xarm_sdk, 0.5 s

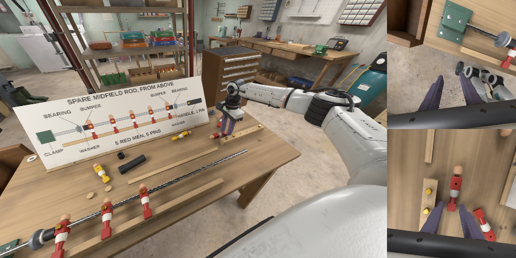R 544 -419 857, 0 0 -100, 100 2 0, 42. L 239 418 965, -12 -5 -99, 47 -88 -1, 42. Base. Head -25 42. Camera 146 -35 1348, 67 -31 -67, -42 -91 0
right.set_servo_cartesian([543.6, -418.5, 856.6, -179.8, 0.1, 91.2])
right.set_gripper_position(276)
left.set_servo_cartesian([239.2, 417.7, 965.1, -179.5, 7.6, 27.8])
left.set_gripper_position(278)
base.move(0.0, 0.0, 0.0)
head.move(-24.9, 41.9)

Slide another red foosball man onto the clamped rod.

right.set_servo_cartesian([543.6, -418.4, 856.9, -180.2, 0.2, 91.2])
right.set_gripper_position(11)
left.set_servo_cartesian([239.3, 417.5, 965.2, -179.5, 7.6, 27.8])
